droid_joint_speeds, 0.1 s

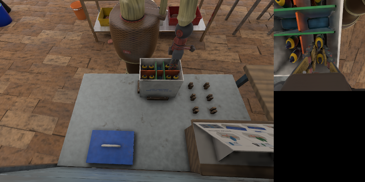R joints -57 29 19 123 -8 9 139, 261 350 158, 2 0 -100, -96 -27 -2, 17. Torso joints 354. Base. Camera 838 325 821, -44 -18 -88, -32 95 -4

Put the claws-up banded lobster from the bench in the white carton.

[0.00, 0.09, 0.05, -0.08, -0.05, -0.06, 0.06, 0.93, 0.000, 0.000, 0.000, 0.00]
